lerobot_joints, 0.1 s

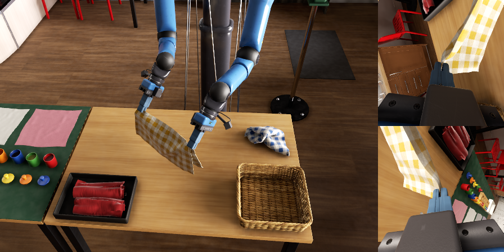R joints -12 -11 120 -31 -78 -46, 485 -242 216, 58 -39 -72, 59 -40 69, 3. L joints -16 17 88 13 -62 -107, 651 2 217, 59 -38 -72, -61 37 -70, 3. Torso joints 784. Base. Camera 1449 165 1156, -68 -15 -72, -18 98 -3
{"right_j1.pos": -12.3, "right_j2.pos": -10.5, "right_j3.pos": 120.3, "right_j4.pos": -30.8, "right_j5.pos": -77.8, "right_j6.pos": -45.7, "right_grip.pos": 3, "left_j1.pos": -16.4, "left_j2.pos": 17.1, "left_j3.pos": 87.7, "left_j4.pos": 12.8, "left_j5.pos": -62.2, "left_j6.pos": -106.7, "left_grip.pos": 3, "t1.pos": 783.8, "forward.pos": 0.0, "left.pos": 0.0, "turn_left.pos": 0.0}

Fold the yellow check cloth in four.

{"right_j1.pos": -12.7, "right_j2.pos": -10.2, "right_j3.pos": 119.1, "right_j4.pos": -34.2, "right_j5.pos": -78.5, "right_j6.pos": -41.7, "right_grip.pos": 2, "left_j1.pos": -16.2, "left_j2.pos": 20.3, "left_j3.pos": 82.0, "left_j4.pos": 17.3, "left_j5.pos": -59.9, "left_j6.pos": -113.2, "left_grip.pos": 2, "t1.pos": 783.8, "forward.pos": 0.0, "left.pos": 0.1, "turn_left.pos": 0.0}
